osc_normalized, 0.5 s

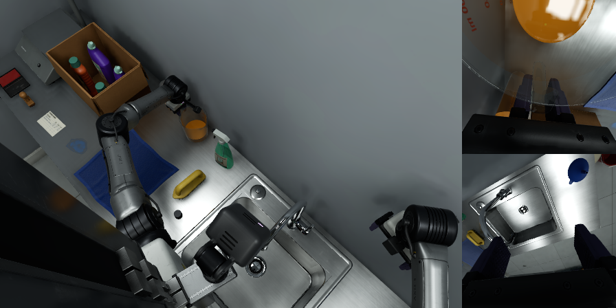R 550 -140 550, 0 0 -100, 0 -100 0, 94. L 356 750 108, -2 8 -100, -96 -29 0, 22. Base. Camera 156 -99 1386, 20 39 -90, 86 -50 -2

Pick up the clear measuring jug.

[0.000, 0.000, 0.000, 0.000, 0.000, 0.000, -1.00, 0.002, 0.005, 0.067, 0.000, 0.000, 0.000, 1.00, 0.000, 0.000, 0.000]
